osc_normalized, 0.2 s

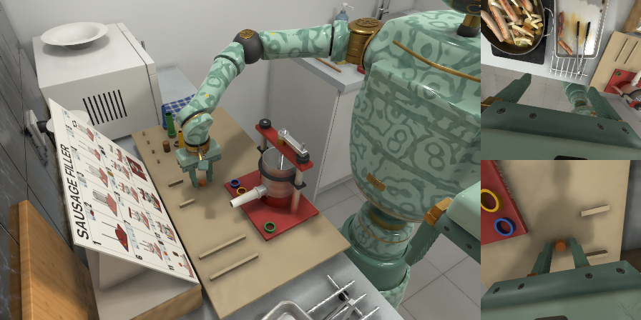R 538 -272 83, 0 0 -100, 100 0 0, 35. L 477 324 412, 0 0 -100, 0 -100 0, 110. Base. Camera 741 336 730, -35 -65 -67, -88 48 -1

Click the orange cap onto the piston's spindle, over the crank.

[-0.001, 0.001, -0.041, 0.000, 0.000, 0.000, 0.37, 0.000, 0.000, 0.000, 0.000, 0.000, 0.000, -1.00, 0.000, 0.000, 0.000]
